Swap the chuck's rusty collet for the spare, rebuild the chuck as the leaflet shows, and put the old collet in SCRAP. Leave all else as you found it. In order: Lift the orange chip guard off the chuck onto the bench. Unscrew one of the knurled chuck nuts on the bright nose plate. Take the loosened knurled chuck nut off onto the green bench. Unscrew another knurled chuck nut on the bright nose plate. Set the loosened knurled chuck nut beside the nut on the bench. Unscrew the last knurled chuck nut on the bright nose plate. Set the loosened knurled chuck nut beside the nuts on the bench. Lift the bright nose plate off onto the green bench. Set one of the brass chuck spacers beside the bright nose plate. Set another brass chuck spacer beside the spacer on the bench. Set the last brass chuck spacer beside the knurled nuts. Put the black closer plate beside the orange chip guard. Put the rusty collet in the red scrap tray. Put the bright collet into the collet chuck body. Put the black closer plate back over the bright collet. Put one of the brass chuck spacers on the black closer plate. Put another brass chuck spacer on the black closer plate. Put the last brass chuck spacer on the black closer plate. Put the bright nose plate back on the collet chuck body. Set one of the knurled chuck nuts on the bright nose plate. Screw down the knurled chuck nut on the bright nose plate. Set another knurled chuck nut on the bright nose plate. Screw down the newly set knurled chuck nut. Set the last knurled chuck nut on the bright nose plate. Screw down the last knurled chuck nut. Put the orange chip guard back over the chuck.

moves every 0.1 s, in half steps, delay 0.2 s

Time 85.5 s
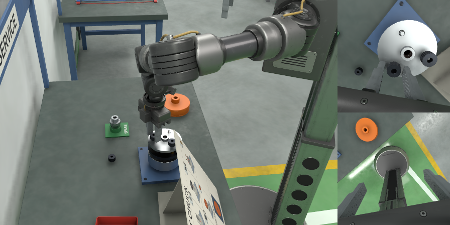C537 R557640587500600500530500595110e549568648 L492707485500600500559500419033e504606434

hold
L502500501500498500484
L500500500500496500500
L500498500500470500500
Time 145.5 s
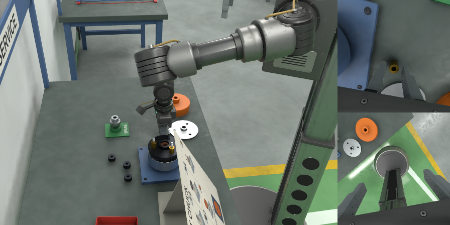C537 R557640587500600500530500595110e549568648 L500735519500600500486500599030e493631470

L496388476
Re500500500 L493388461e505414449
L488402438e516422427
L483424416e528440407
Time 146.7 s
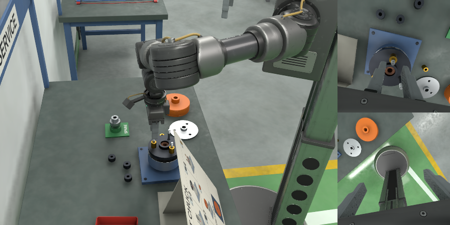C537 R557640586500600500530500595110e549568648 L492704485500600500486500599030e504607433

hold
L500526500
L500548500
L500554500
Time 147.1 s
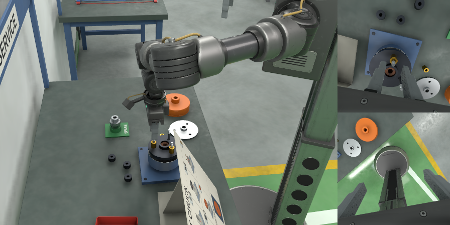C537 R557640587500600500530500595110e549568648 L492705485500600500486500599030e504608433

L497538501
L500522500
hold
hold
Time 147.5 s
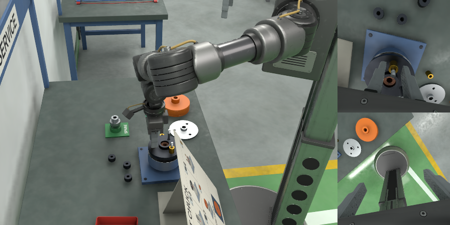C537 R557640587500600500530500595110e549568648 L492714485500600500486500599030e503613434

L502498501500500500470
L500500500
hold
hold
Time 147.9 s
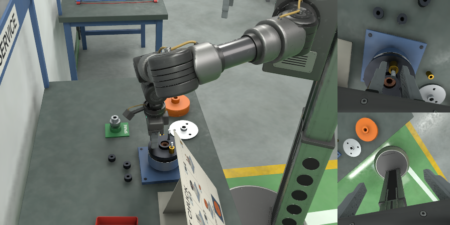C537 R557640587500600500530500595110e549568648 L492714485500600500486500599020e503614434

hold
hold
L500474500
L500450500
L499430502
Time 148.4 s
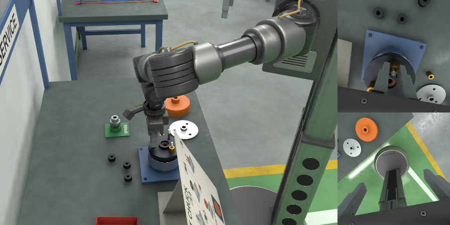C537 R557640587500600500530500595110e549568648 L492714485500600500486500599017e504614434

L499430506e504454497
L495446529500496500500
L488470556500490500500
L479506583500486500500
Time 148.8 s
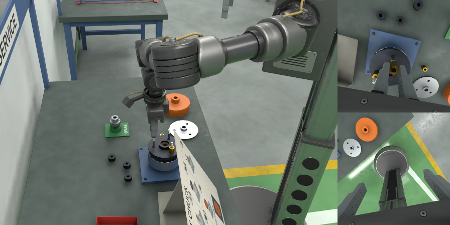C537 R557640586500600500530500595110e549568648 L492701486500600500486500599017e505607433

L474536599500486500500
L477562598500484500500
L480576586500484500500
L484592568502484501500e477564582
